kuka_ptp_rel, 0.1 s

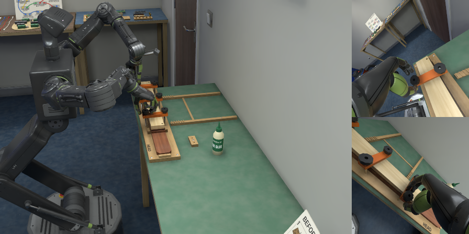R joints 120 55 -111 136 68 -69 77, 405 -163 101, 0 0 -100, 99 15 0, 37, tips 15 20 124, 24 73 125, 6 72 125, -10 40 66, -21 39 60. L joints 131 16 -126 106 115 -98 163, 408 159 124, 0 0 -100, 7 -100 0, 38, tips 15 -20 124, 24 -73 125, 6 -73 125, -10 -40 66, -21 -39 60. Torso joints 339. Base. Camera 235 -1685 916, 17 86 -48, 98 -20 0

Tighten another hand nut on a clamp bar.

L: PTP_REL {A1 -0.74, A2 -0.12, A3 -0.25, A4 0.06, A5 -0.30, A6 0.48, A7 0.33}
L: GRIP(37.4)
